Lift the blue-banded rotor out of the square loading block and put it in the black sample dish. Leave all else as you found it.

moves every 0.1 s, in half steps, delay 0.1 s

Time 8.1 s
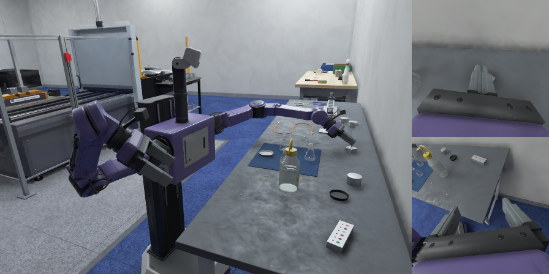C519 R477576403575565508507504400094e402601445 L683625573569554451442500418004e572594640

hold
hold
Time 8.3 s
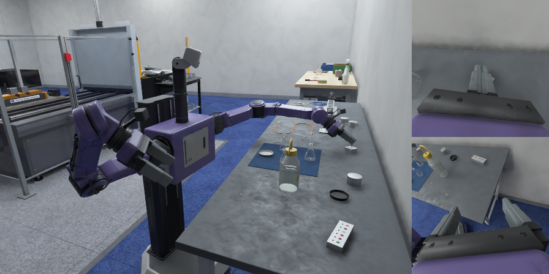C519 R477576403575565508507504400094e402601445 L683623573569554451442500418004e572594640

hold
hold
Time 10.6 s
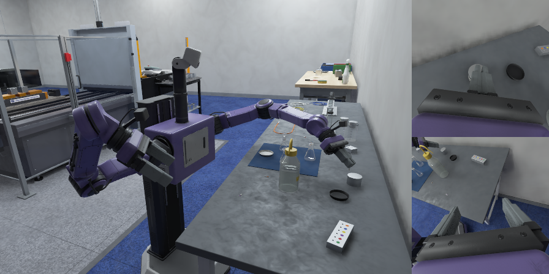C519 R477576403575565508507504400094e402601445 L636618487537554425410500456004e577587601

L426526400499518499500
L435526414499516499500
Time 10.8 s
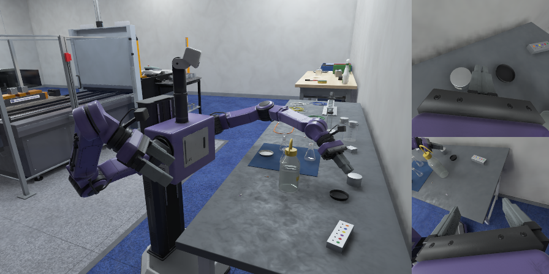C519 R477576403575565508507504400094e402601445 L632620480534554423409500460004e576587598

L445524427499512499500
L457520443500510500500
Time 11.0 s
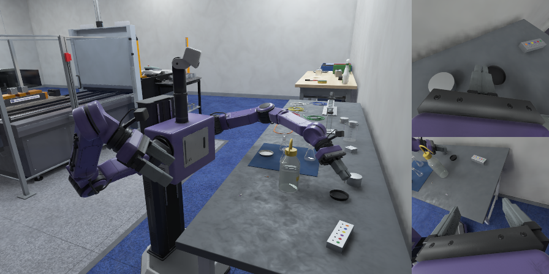C519 R477576403575565508507504400094e402601445 L625622471530554421406500465004e575590591

L466516457499508501500
L478510474
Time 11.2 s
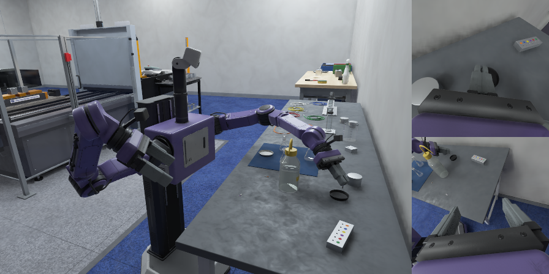C519 R477576403575565508507504400094e402601445 L622624467528554421406500467004e575590589

hold
hold
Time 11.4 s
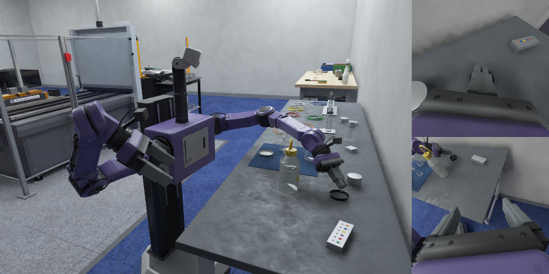C519 R477576403575565508507504400094e402601445 L620625464526554420405500469004e574591586

hold
L499506501
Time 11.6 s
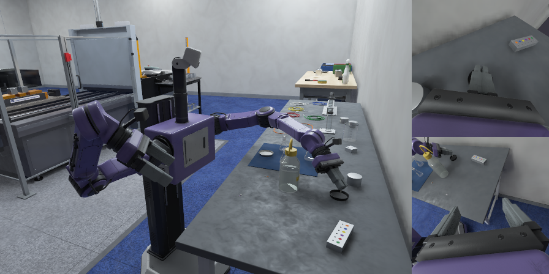C519 R477576403575565508507504400094e402601445 L619625464526553420405500469004e574591586

L500510500
L500516500
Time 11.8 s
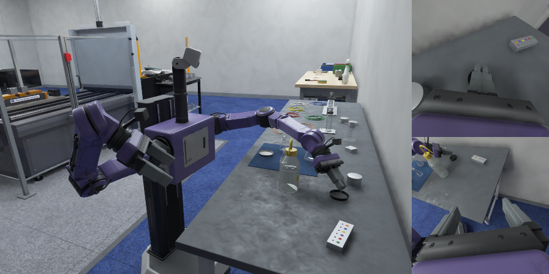C519 R477576403575565508507504400094e402601445 L619626464526553420405500469004e574592586

L500516500
L500514500
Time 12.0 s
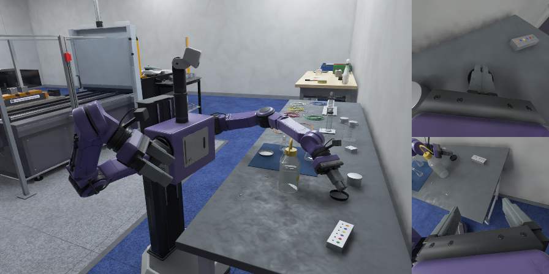C519 R477576403575565508507504400094e402601445 L619627464526554420405500469004e574592586

L500510500501500499512
hold
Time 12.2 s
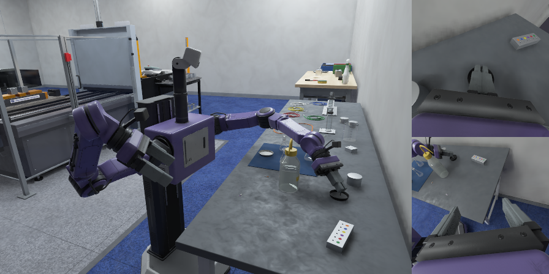C519 R477576403575565508507504400094e402601445 L619628464526554420405500469006e574593586

hold
hold
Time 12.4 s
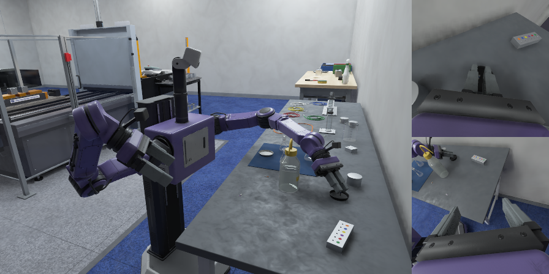C519 R477576403575565508507504400094e402601445 L619628464526554420405500469016e574593586

hold
L499490504
L497480506500500500520
L498460511
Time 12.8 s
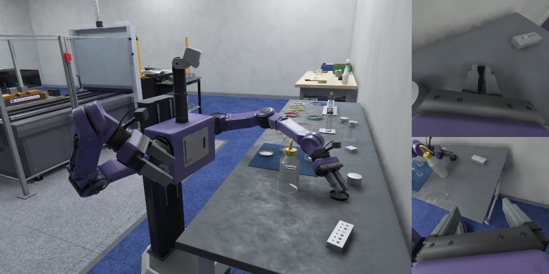C519 R477576403575565508507504400094e402601445 L619628464526554420405500469020e574592586

L495444517500500500520
L490428531
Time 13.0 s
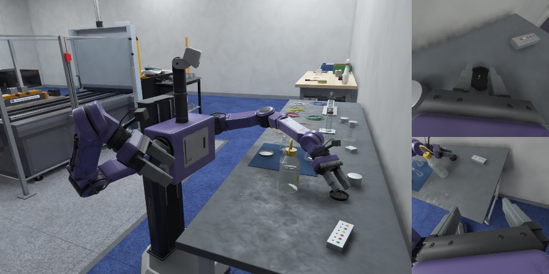C519 R477576403575565508507504400094e402601445 L619625465526554420405500469050e574590588

L484418546500500500520
L483420556
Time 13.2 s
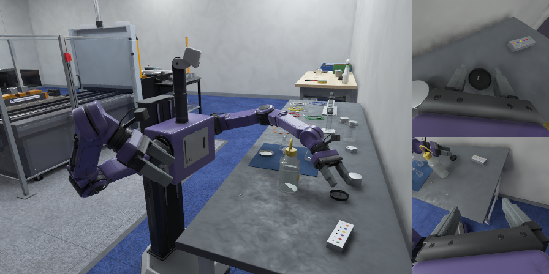C519 R477576403575565508507504400094e402601445 L618620466526554420405500469055e574588589

L482426557500500500519
L484442549
